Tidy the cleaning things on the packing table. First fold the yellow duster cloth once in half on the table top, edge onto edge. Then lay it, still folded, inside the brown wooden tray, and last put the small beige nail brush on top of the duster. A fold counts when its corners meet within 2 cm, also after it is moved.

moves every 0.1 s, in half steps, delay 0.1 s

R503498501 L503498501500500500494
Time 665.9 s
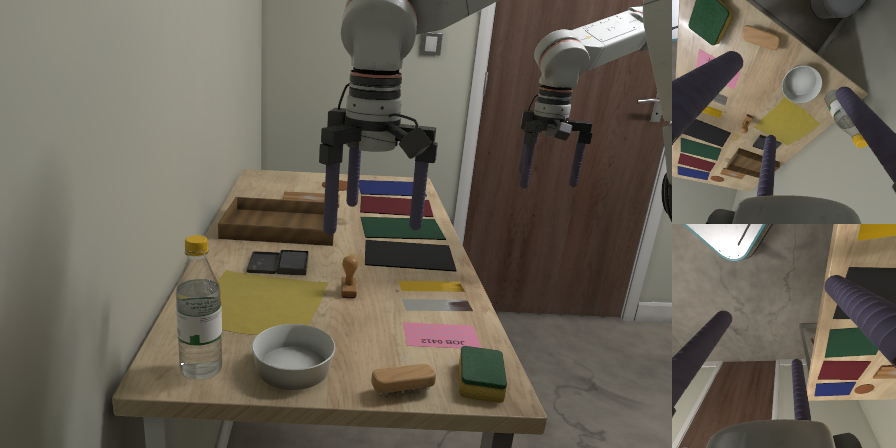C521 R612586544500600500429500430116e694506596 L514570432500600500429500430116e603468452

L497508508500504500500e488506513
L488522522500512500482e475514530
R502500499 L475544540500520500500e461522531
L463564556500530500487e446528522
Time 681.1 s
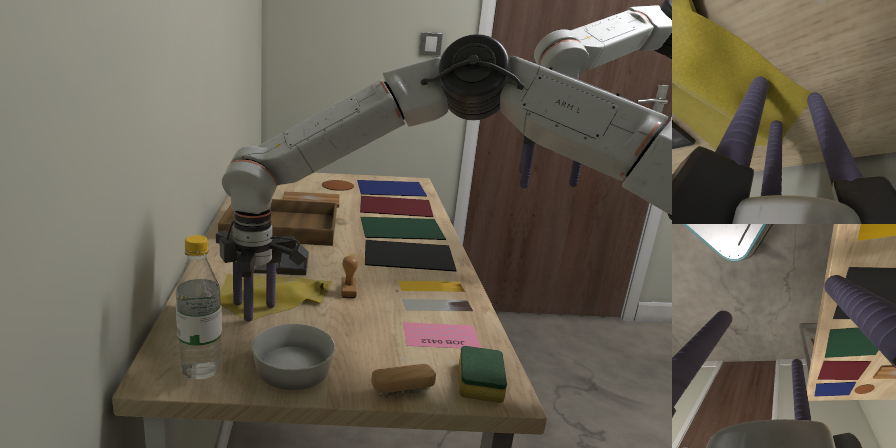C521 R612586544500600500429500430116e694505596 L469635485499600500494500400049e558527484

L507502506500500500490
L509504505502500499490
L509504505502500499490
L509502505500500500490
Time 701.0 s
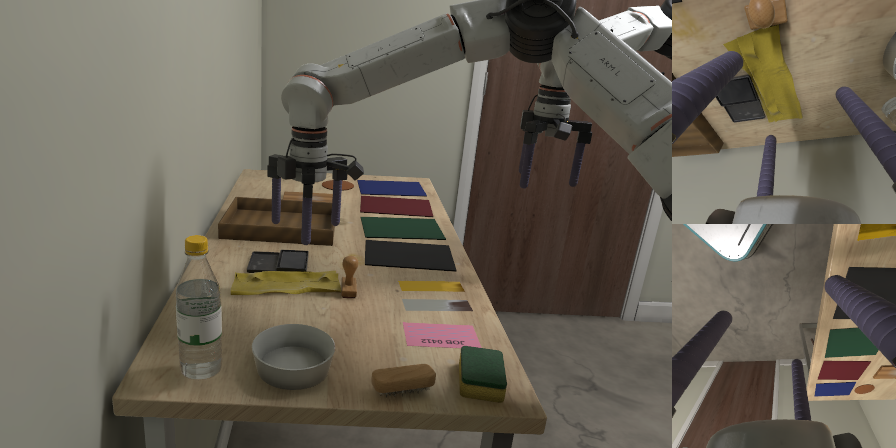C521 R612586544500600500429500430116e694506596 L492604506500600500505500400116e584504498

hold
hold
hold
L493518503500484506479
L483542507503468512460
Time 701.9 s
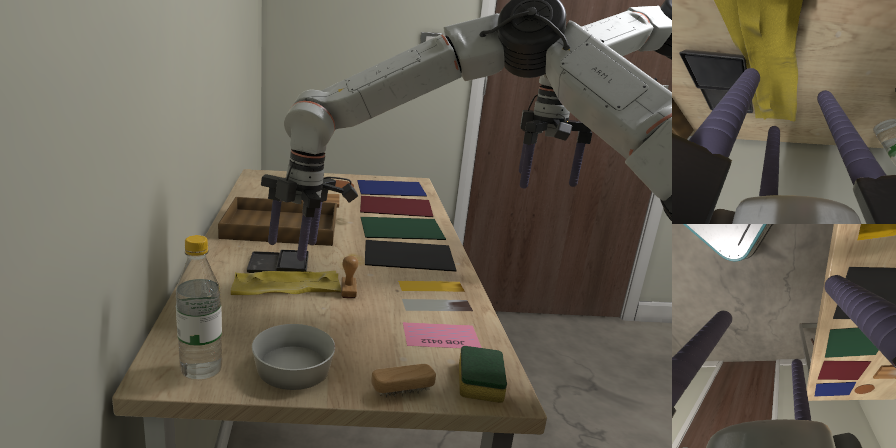C521 R612586544500600500429500430116e694505596 L485619509486599500540506408071e584515505

L480558508504464516465
L491546504504482509500
L496538500
L500532500
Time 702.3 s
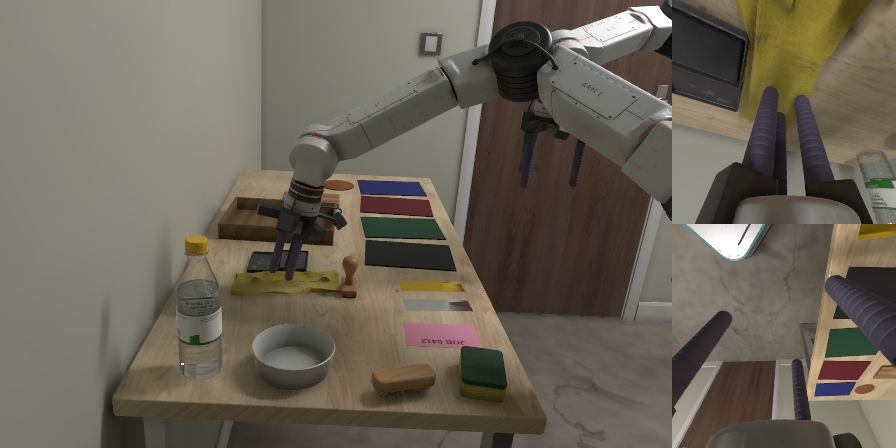C521 R612586544500600500429500430116e694505596 L481632510476597499559513420025e583523509

L502518499
hold
L499502492500502500500
L494502485500506500500
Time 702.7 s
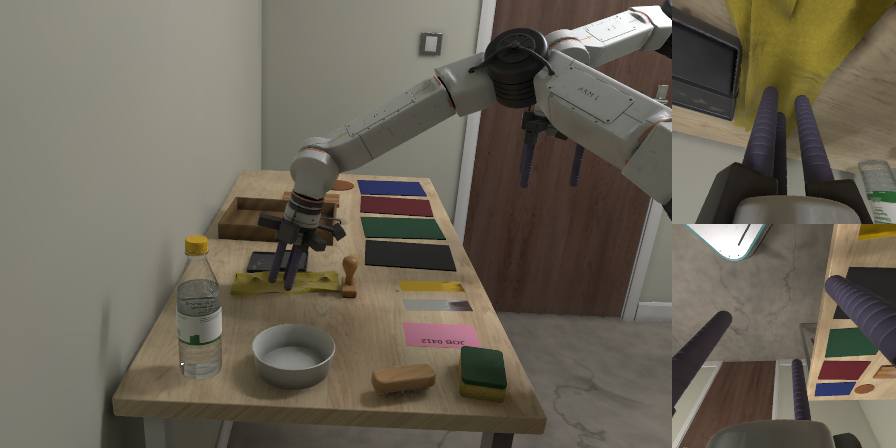C521 R612586544500600500429500430116e694505596 L480635510476597499559514420025e582525509

L486502476500510500500e483508490
L481502469500512500500
L479502465500514500500
L478502463500516500500
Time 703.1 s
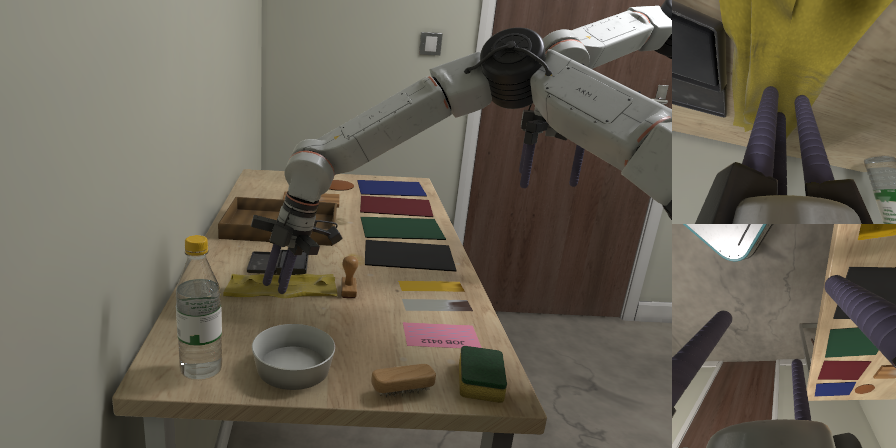C521 R612586545500600500429500430116e694505596 L477635506476597500553514416025e579524506

L481502469500514500500
L486502476500510500500
L494502485
hold
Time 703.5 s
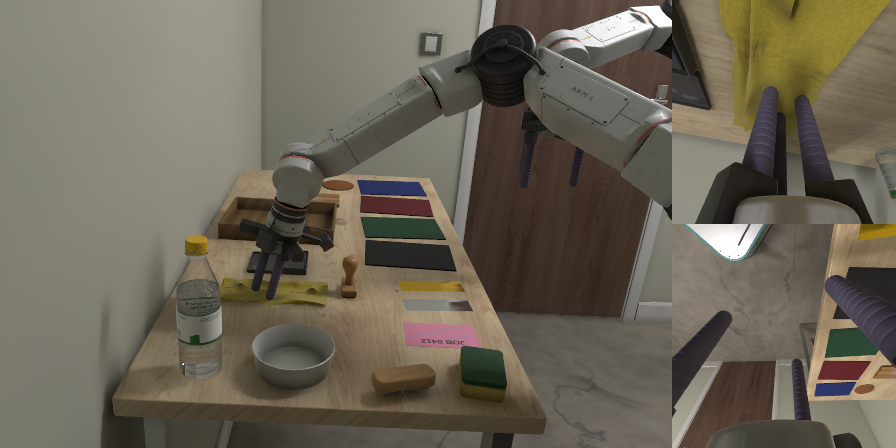C521 R612586544500600500429500430116e694505596 L473635500476597503544513411025e573523501

hold
L499504503500500500508
L498504505500502500521
L497504508
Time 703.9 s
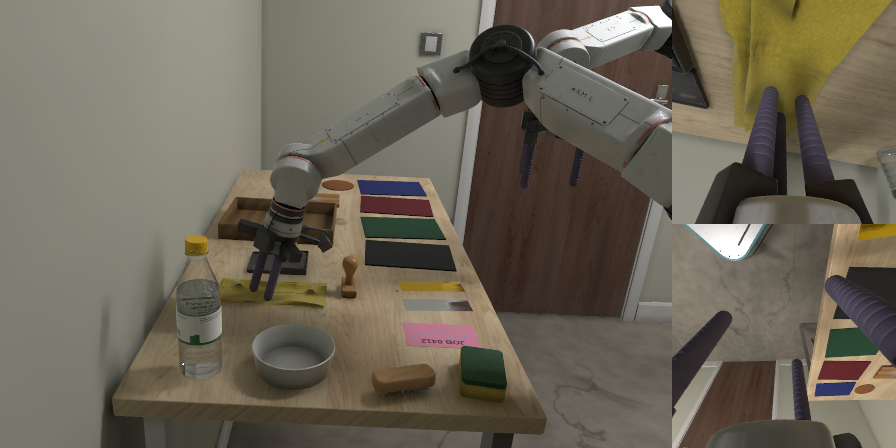C521 R612586544500600500429500430116e694505596 L472635500476597503544513411025e573523501

L496504510500500500528
L496506510
L496506510502500499515
L495504513
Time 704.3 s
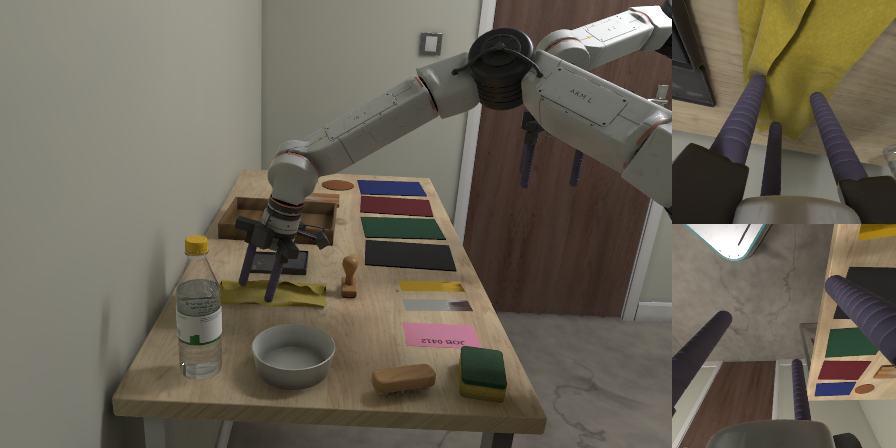C521 R612586544500600500429500430116e694505596 L471634503476597502544513411064e573525501

L496506510502500499514
L495504513
L498506512503500501510
L496504512503500501500
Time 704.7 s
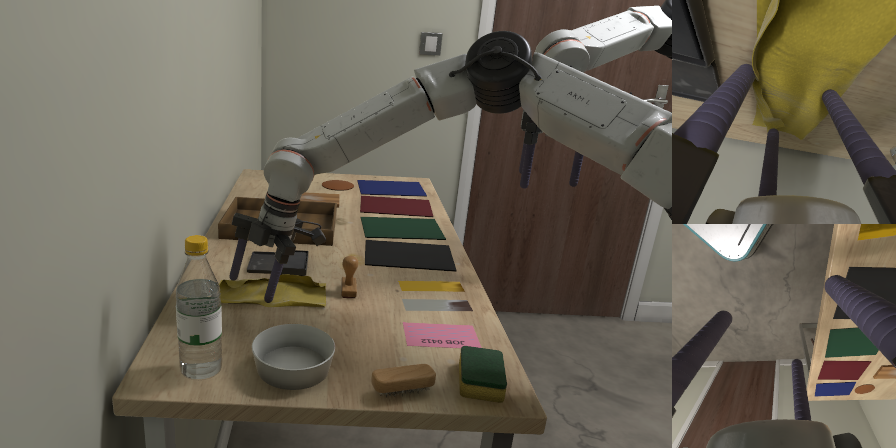C521 R612586544500600500429500430116e694505596 L469634505476597503544513411091e572526501

L497506510
hold
hold
hold
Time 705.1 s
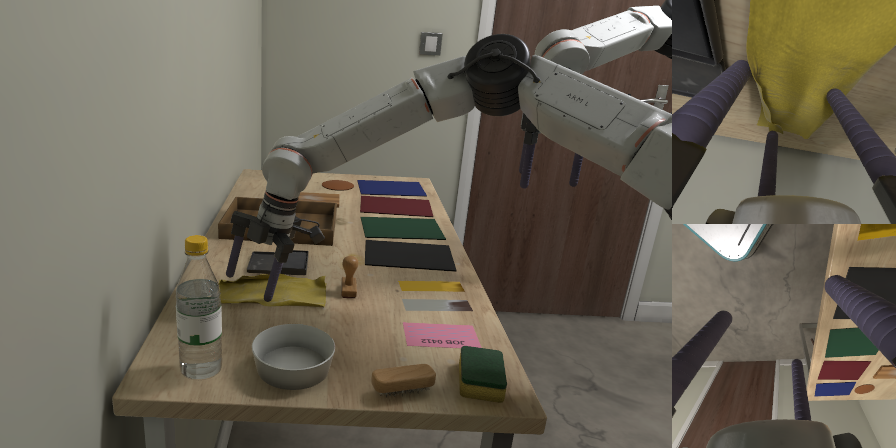C521 R612586544500600500429500430116e694505596 L469634507476597502544513411096e572527501

hold
hold
L501480502e503498501
L504452500502502499506
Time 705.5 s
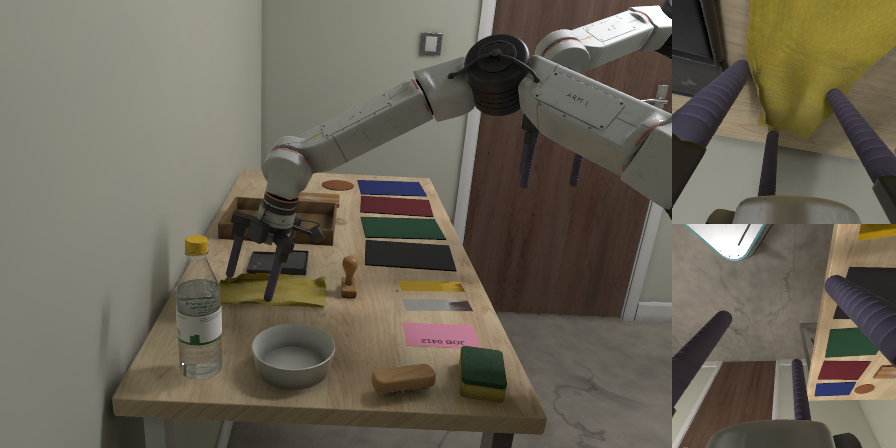C521 R612586544500600500429500430116e694505596 L469633507476597502544513411096e572527501

L522424491500516494500
L547410483497530486515
L561408475493540479500
L567416473492544475505e508446473
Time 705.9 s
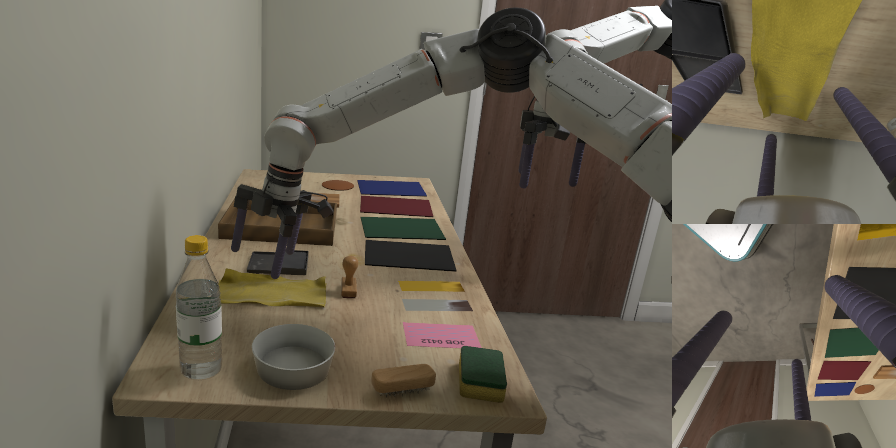C521 R612586544500600500429500430116e694505596 L477615504486599504526507404111e577513497

L557434476493538477500e506462478
L541452483495528483500e502478484
L522474491497514488500
L509490496
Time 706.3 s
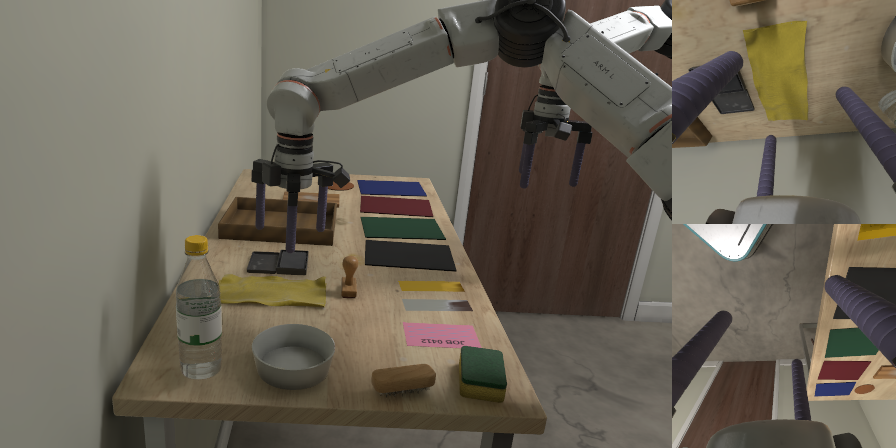C521 R612586544500600500429500430116e694505596 L485604501498600502506502400116e579506494

hold
hold
L512520508500496500485
L523544519498492501460
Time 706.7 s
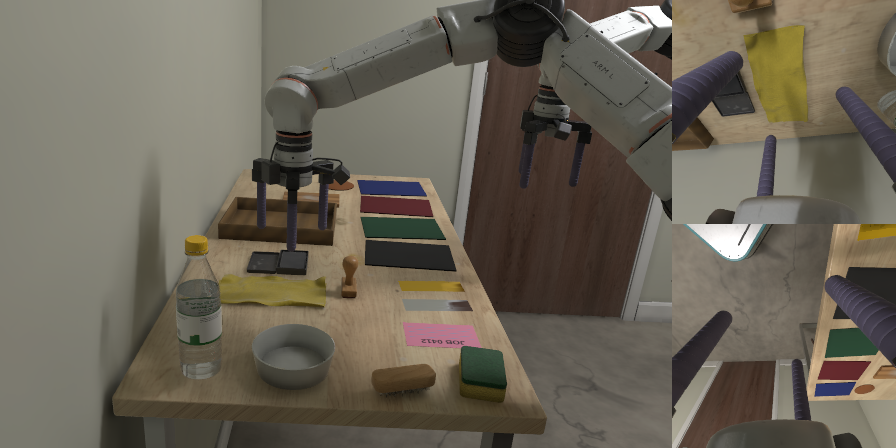C521 R612586544500600500429500430116e694505596 L486606501500600502507502400116e578506494

L532566526498486501460
L536580530498482501460
L533584528498486501500e504546535
L525578520500490500500e497548529
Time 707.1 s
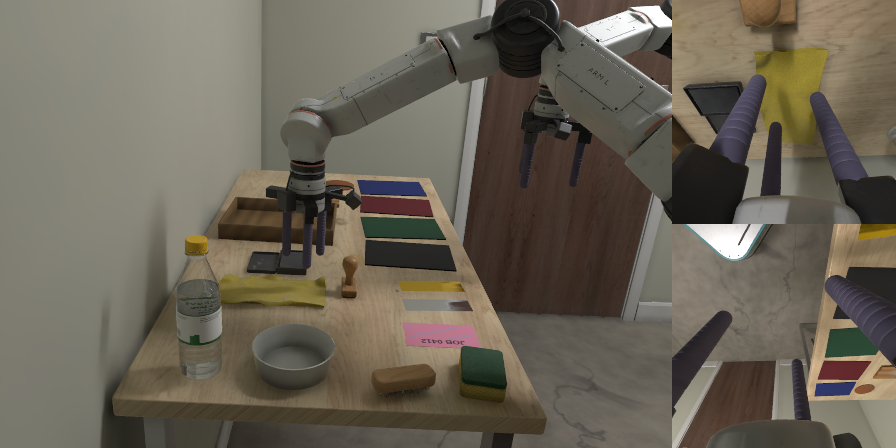C521 R612586545500600500429500430116e694505596 L493623507500600500518500402057e581513501

L515564511500494500500
L505548502500498500500
L502526499
hold
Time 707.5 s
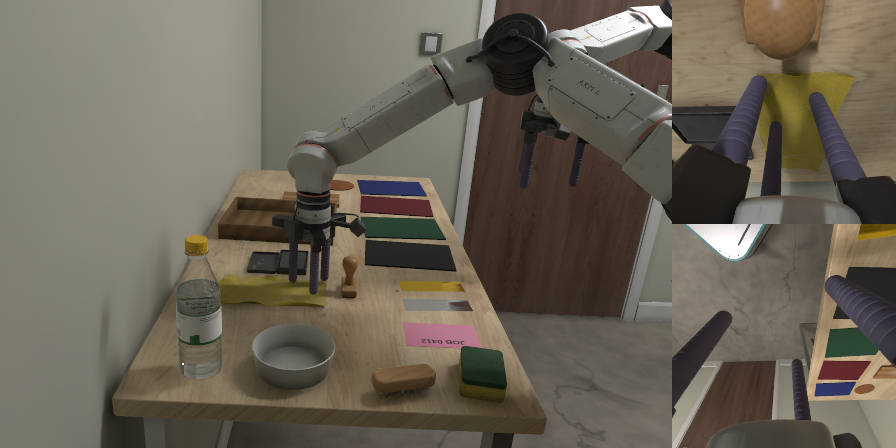C521 R612586544500600500429500430116e694505596 L495634509500600500521500402057e579519504

hold
hold
hold
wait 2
L499496498
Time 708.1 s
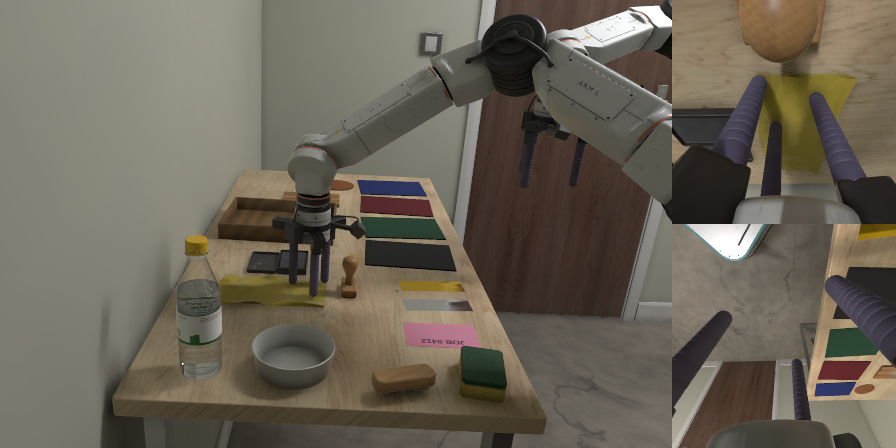C521 R612586544500600500429500430116e694505596 L495634509500600500520500402057e579519504

hold
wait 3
L504500498
L504502498
L502502499
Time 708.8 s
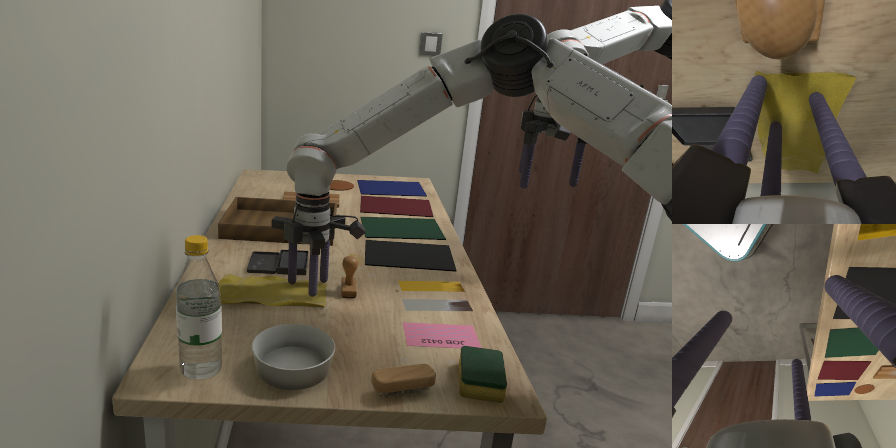C521 R612586544500600500429500430116e694505596 L494634508500600500521500402057e579519504

L502502499
hold
hold
hold
L502500499500498500500
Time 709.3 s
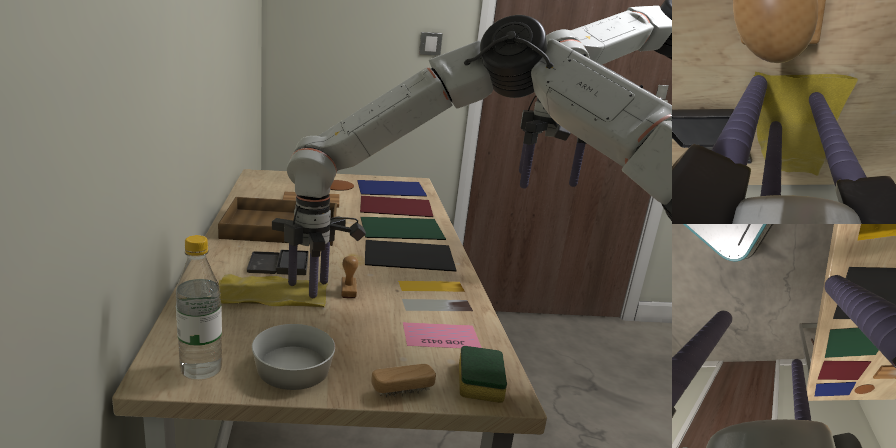C521 R612586544500600500429500430116e694505596 L494635508500600500521500402057e579519504

hold
L502502499
hold
hold
L502504499
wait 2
L502504499500500500490
L499502498500500500490
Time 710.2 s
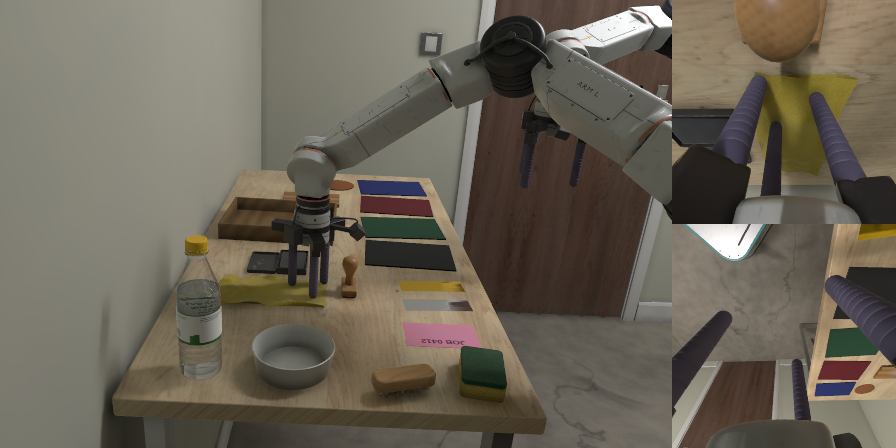C521 R612586544500600500429500430116e694505596 L494635508500600500521500402057e578520503

L498502496500500500490
L498504494500498500490
L497504493500498500490
L497502493500500500490
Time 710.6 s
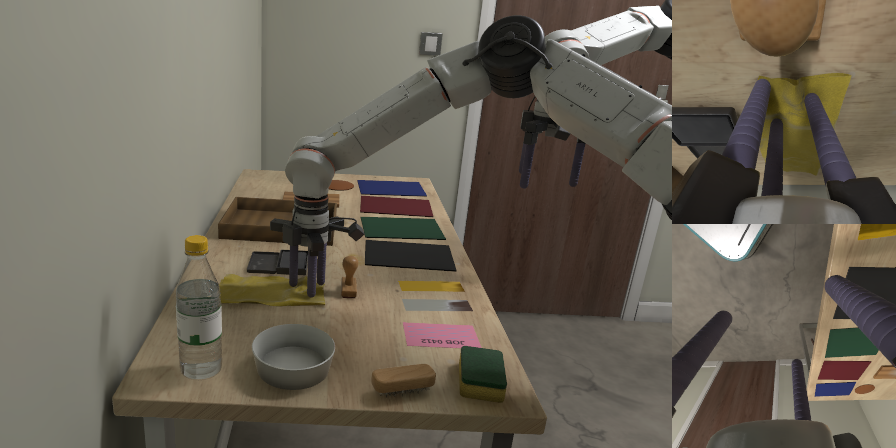C521 R612586545500600500429500430116e694505596 L494635508500600501522501402047e577520503

L500502494498500501490
L500504494498500501490
L498504494500500500490
L498504494500500500490
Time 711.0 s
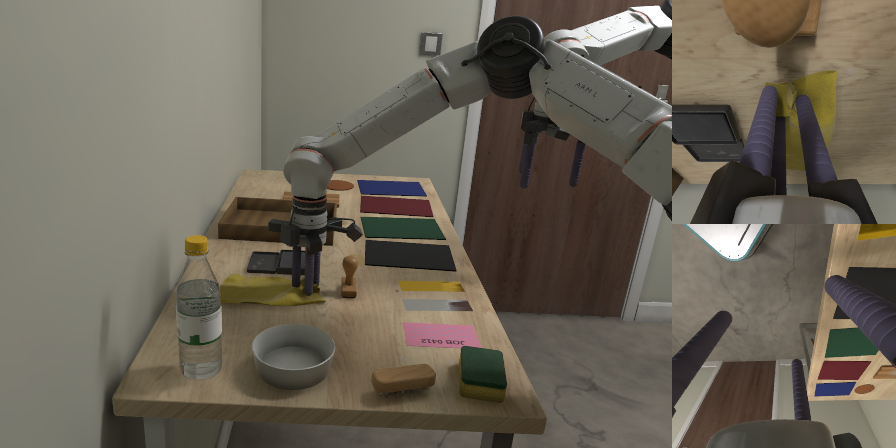C521 R612586544500600500429500430116e694505596 L493635507500600500522500402022e577520502

L500504494500500500490
L500504496500500500491
L501504497500500500494
L503504497498500501495
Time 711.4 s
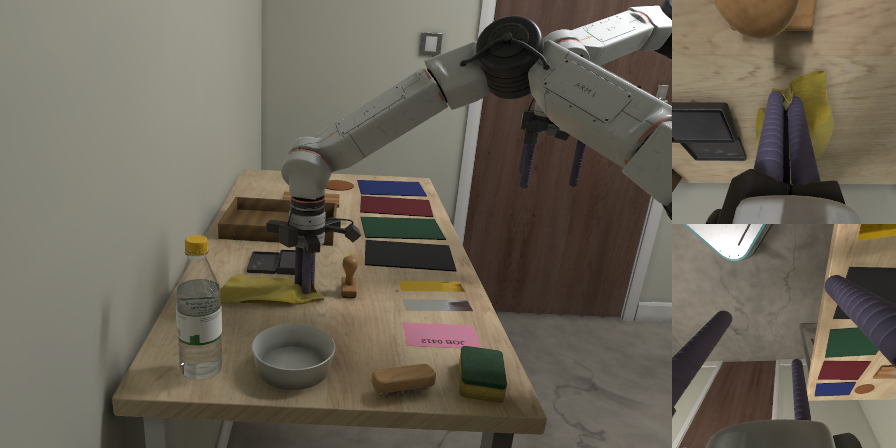C521 R612586544500600500429500430116e694505596 L492635507500600501522501402009e576520502

L501504497498500501495
hold
hold
L499492498501500502500
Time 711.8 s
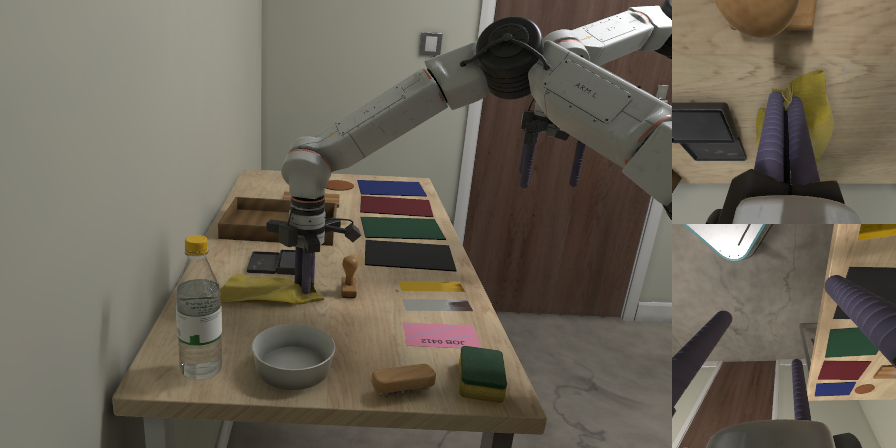C521 R612586544500600500429500430116e694505596 L492635507500600500521500402009e576520502

L497478497500500506500
L494464496499500509500
L494454496499500509500
L493452499499500509500
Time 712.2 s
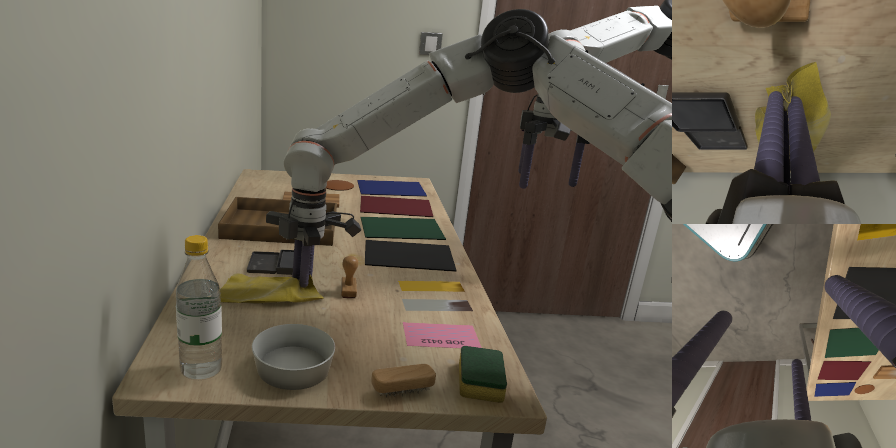C521 R612586544500600500429500430116e694505596 L491630506495600500521501402009e578517502

L493456499499500507500
L493464499500502504500e510494504
L496472500500502504500
L499484498
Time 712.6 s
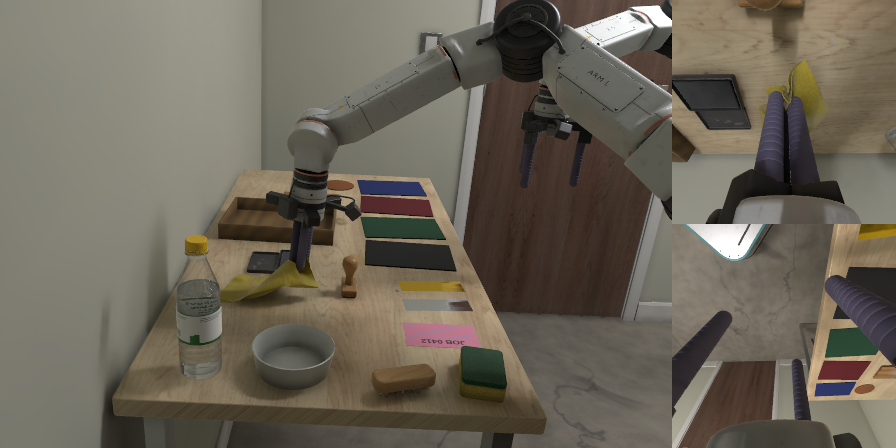C521 R612586544500600500429500430116e694505596 L489621506490600500520502402009e583512503

hold
L502498499
hold
hold
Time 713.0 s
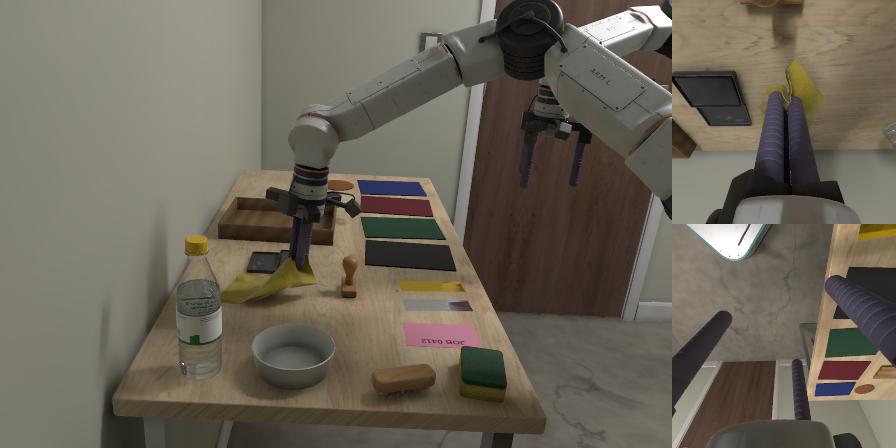C521 R612586544500600500429500430116e694505596 L488621506490599500521502402009e583512503

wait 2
L499482498502500504500
L495466498502500506500
L492448497503500507500
L488434496504500509500
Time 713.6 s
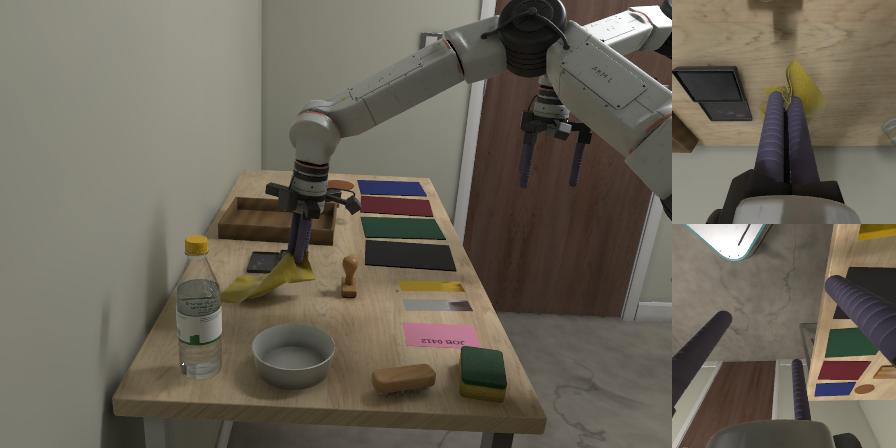C521 R612586544500600500429500430116e694505596 L488617506488599501521503402009e584510502

L484422498505500511500e517474493
L484418498505500511500e519476492
L484416498505500511500e518474491
L483416496503500512500
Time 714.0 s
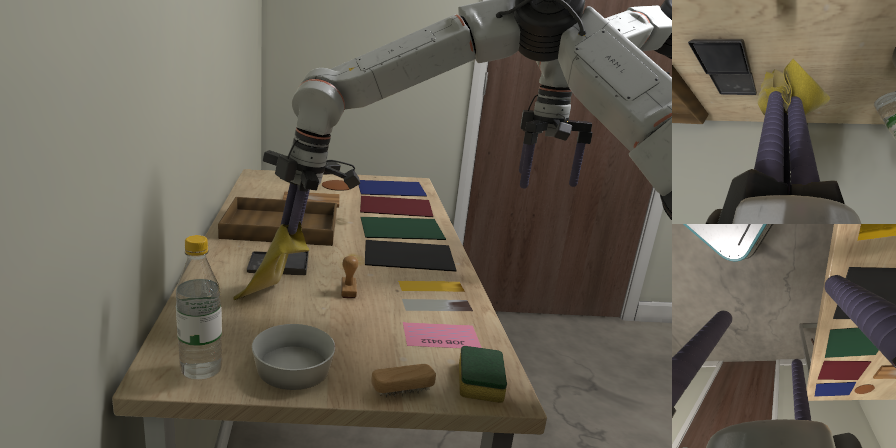C521 R612586544500600500429500430116e694506596 L484599505479598505520509402008e590501499

L481414497505500511500
L481418501505500513500
L478424520508500514500
L474436543511502515500e506496500
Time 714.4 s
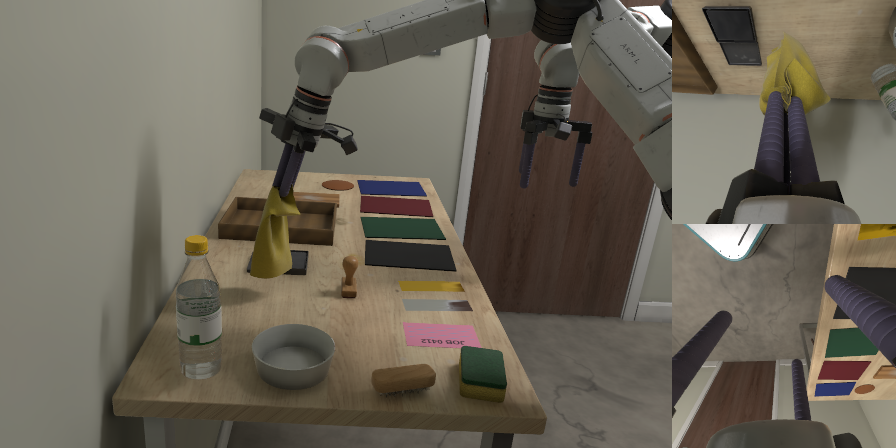C521 R612586544500600500429500430116e694505596 L480583505471595508519513403008e593495497

L470460569513502516500e499510509
L467482589516502517500e493518514
L469494597518504517500e489524515
L471500598519504516500e487528516
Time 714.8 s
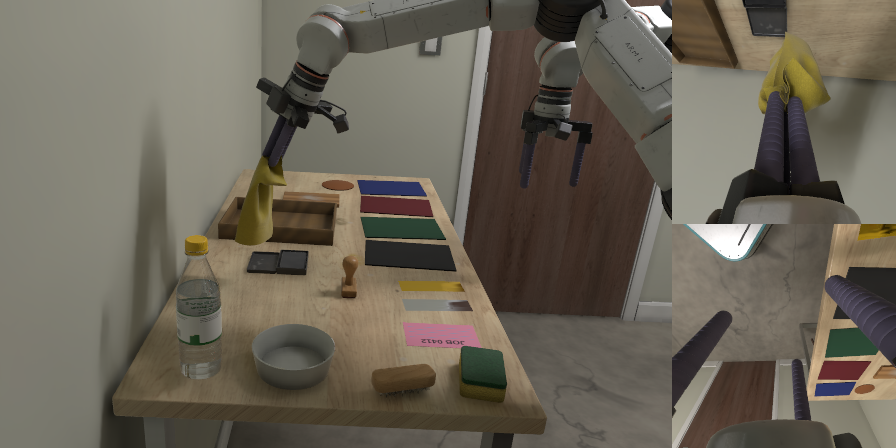C521 R612586544500600500429500430116e694505596 L473574520461590517516525404008e594496497

L471500598519504516500
L471500598518504517500
L471500598518504517500
L472502600518504517500
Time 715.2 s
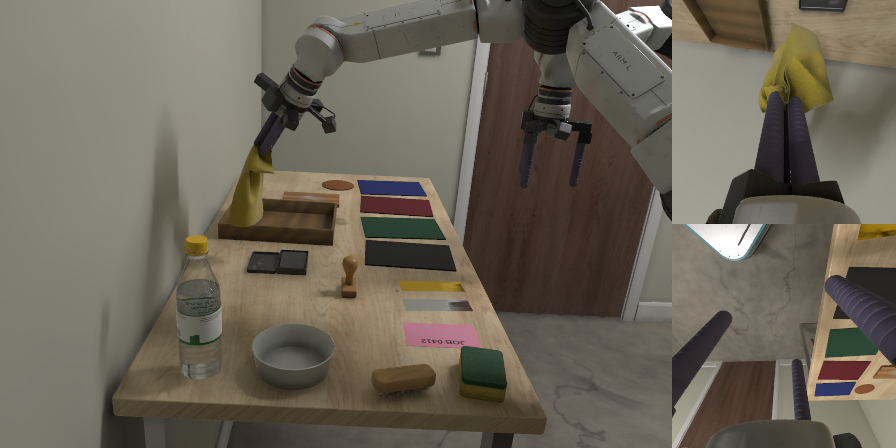C521 R612586544500600500429500430116e694506596 L466574542452582530510539408008e591501501

L471500598518502517500e474550521
L471500598519502516500e472556520
L472500596519504514500e467560516
L473500591517504515500
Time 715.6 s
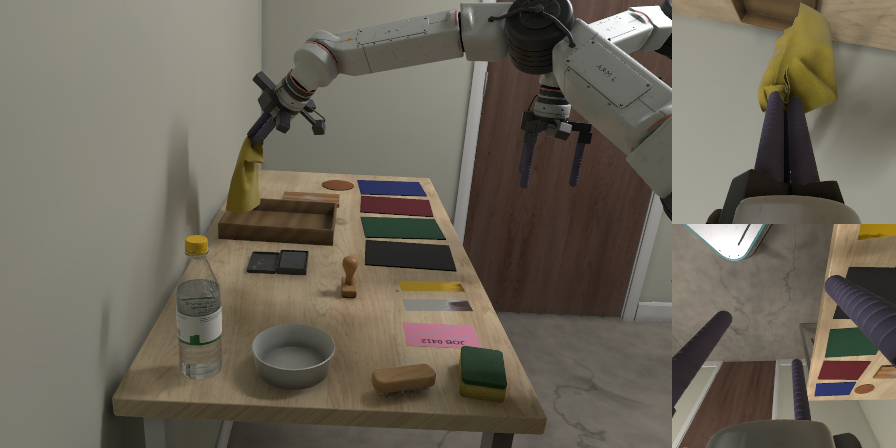C521 R612586545500600500429500430116e694505596 L459575564444572541503551414008e586511504

L477500581514504514500
L482500566513502512500
L487498548510502509500
L491498532507502506500
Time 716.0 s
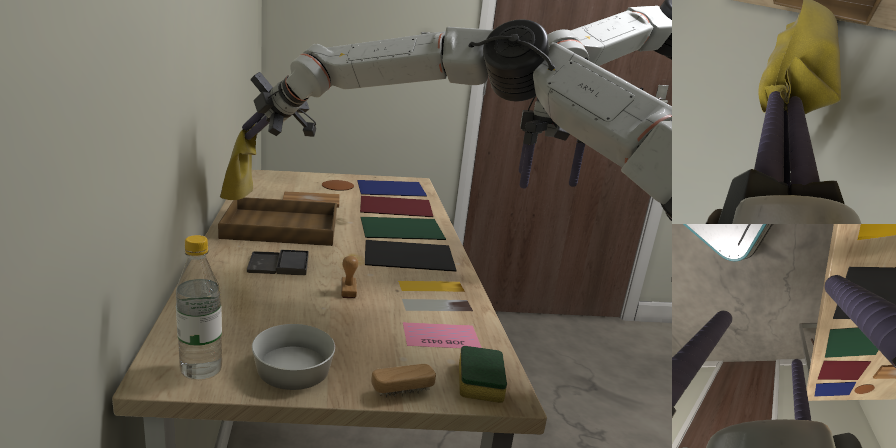C521 R612586545500600500429500430116e694505596 L453575584438561550495560420008e579524506

L497498514
hold
L503496497501500502500
hold
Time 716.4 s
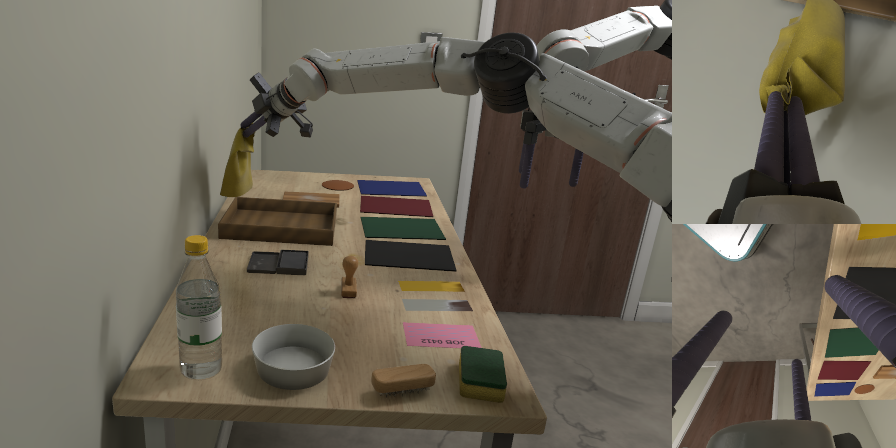C521 R612586544500600500429500430116e694505596 L452575587438559551494562422008e578526506

hold
hold
hold
L505498496
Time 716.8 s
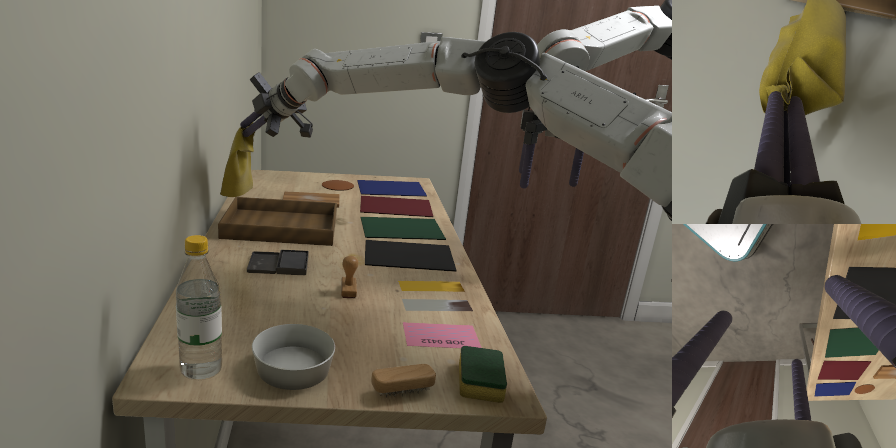C521 R612586544500600500429500430116e694505596 L452575587437559551493562422008e578526506

L507498495
hold
hold
hold
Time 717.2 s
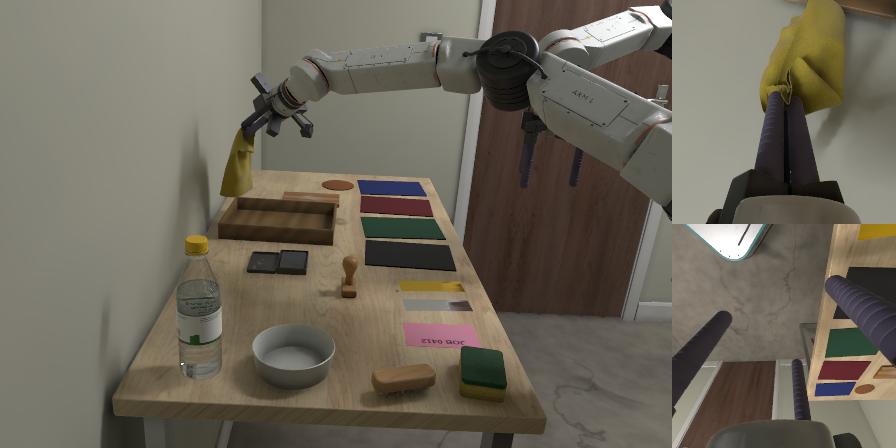C521 R612586544500600500429500430116e694505596 L452575587437559551493562422008e578526506

hold
hold
L503498497
hold
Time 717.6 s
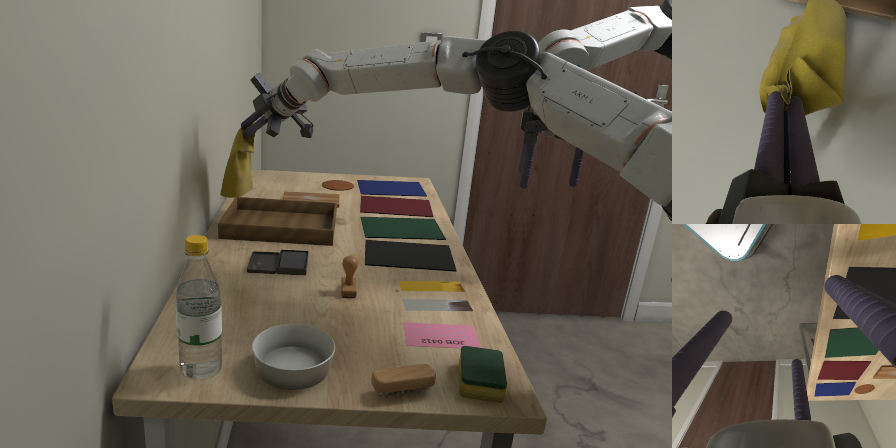C521 R612586544500600500429500430116e694505596 L452575587437559551493562422008e578526506

hold
L510496498489510505500
L517494499474522511500
L529490501467530514500
L540488503462534513500
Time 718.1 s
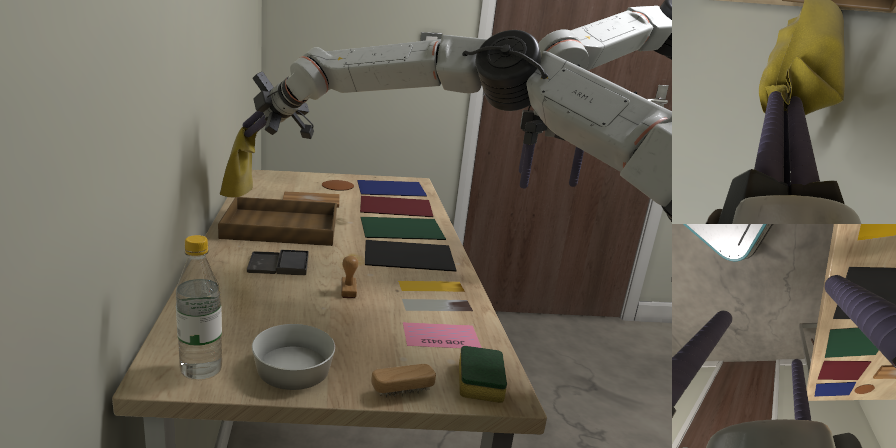C521 R612586544500600500429500430116e694505596 L454575587439561551484554417008e578525506

L554488504458540513500
L562490503453546513500
L569490504451552512500e511494506
L574492506450556510500e510498504
